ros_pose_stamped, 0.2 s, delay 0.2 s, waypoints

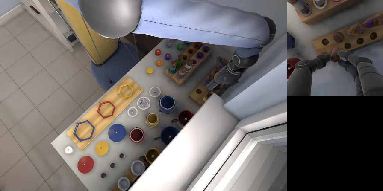R 899 -18 891, 0 0 -100, 48 88 0, 21, tips 0 -24 177, 15 19 178, -15 20 178. Base. Camera 866 -471 1655, -26 24 -94, 76 65 -4
pose: {position: {x: 0.8995, y: -0.0178, z: 0.8910}, orientation: {x: -0.248, y: -0.969, z: 0.001, w: 0.001}}
gripper: {position: 0.0212}
thumb: {thumb_x: 0.0000, thumb_y: -0.0242, thumb_z: 0.1767}
index: {index_x: 0.0152, index_y: 0.0193, index_z: 0.1783}
middle: {middle_x: -0.0152, middle_y: 0.0198, middle_z: 0.1782}
base: {forward: 0.0000, left: 0.0000, turn_left: 0.000}

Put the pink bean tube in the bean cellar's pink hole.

pose: {position: {x: 0.8995, y: -0.0178, z: 0.9110}, orientation: {x: -0.248, y: -0.969, z: 0.001, w: 0.001}}
gripper: {position: 0.0038}
thumb: {thumb_x: 0.0000, thumb_y: -0.0130, thumb_z: 0.1733}
index: {index_x: 0.0152, index_y: 0.0123, index_z: 0.1753}
middle: {middle_x: -0.0152, middle_y: 0.0118, middle_z: 0.1752}
base: {forward: 0.0001, left: 0.0003, turn_left: 0.001}
